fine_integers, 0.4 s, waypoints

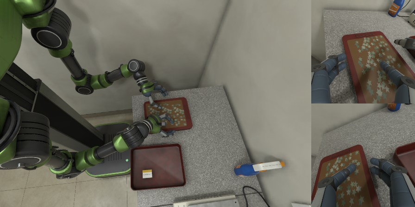R 516 -103 932, 77 0 -64, -17 -97 -20, 33, tips 0 -26 145, 12 25 147, -12 25 147. L 491 61 930, 66 -39 -64, -42 -90 11, 78, tips 0 48 145, 12 -47 147, -12 -47 147. Camera 431 -369 1732, 2 46 -89, 99 -12 -4
51642,-10256,93248,-27253,3606,-12753,3326,0,-2553,14520,1152,2483,14699,-1151,2484,14698,49135,6067,93048,25698,-5048,11583,7827,0,4809,14513,1152,-4738,14685,-1151,-4719,14668

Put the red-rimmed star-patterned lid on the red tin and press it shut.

51627,-10265,92132,-27252,3609,-12752,3337,0,-2578,14525,1151,2473,14704,-1152,2473,14704,49253,6031,92027,25696,-5050,11588,7799,0,4869,14532,1152,-4729,14692,-1151,-4663,14678
